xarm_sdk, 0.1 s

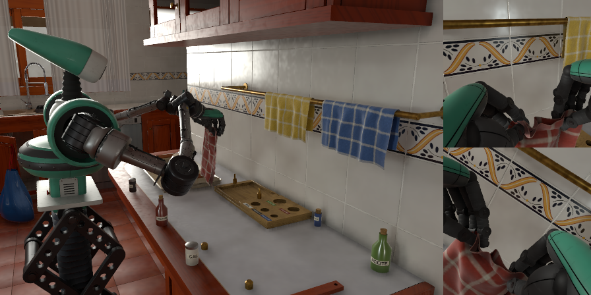R 531 -6 307, 34 22 -92, 91 16 37, 0, tips 14 44 124, 22 53 127, 4 50 125, -13 47 122, -28 49 109. L 531 72 316, 19 -67 -71, -92 13 -37, 0, tips 16 -53 119, 24 -59 127, 3 -52 125, -13 -49 122, -28 -51 109. Base. Camera -86 -1313 591, 43 87 -23, 90 -45 -1
right.set_servo_cartesian([531.5, -5.8, 306.9, 157.8, -8.7, 103.4])
right.set_gripper_position(0)
right.move_thumb(14.3, 43.6, 123.9)
right.move_index(22.0, 53.4, 126.5)
right.move_middle(4.0, 50.2, 124.8)
right.move_ring(-12.8, 46.8, 121.7)
right.move_little(-27.9, 49.3, 109.2)
left.set_servo_cartesian([530.6, 72.0, 316.4, -152.4, -36.4, -115.6])
left.set_gripper_position(0)
left.move_thumb(16.5, -52.6, 119.4)
left.move_index(24.2, -59.3, 126.7)
left.move_middle(3.2, -52.0, 124.5)
left.move_ring(-12.6, -49.1, 121.7)
left.move_little(-28.0, -51.2, 109.3)
base.move(0.0, 0.0, 0.0)

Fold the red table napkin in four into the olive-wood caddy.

right.set_servo_cartesian([531.3, -5.9, 306.8, 157.8, -8.8, 103.4])
right.move_thumb(20.2, 80.5, 102.2)
right.move_index(18.3, 29.4, 115.2)
right.move_middle(5.0, 39.9, 119.3)
right.move_ring(-12.7, 47.6, 121.7)
right.move_little(-27.8, 49.6, 109.1)
left.set_servo_cartesian([530.5, 71.7, 316.5, -152.3, -36.4, -115.6])
left.move_thumb(20.5, -75.0, 105.6)
left.move_index(19.3, -33.6, 115.8)
left.move_middle(4.4, -44.3, 120.3)
left.move_ring(-12.6, -49.5, 121.6)
left.move_little(-27.9, -51.2, 109.3)
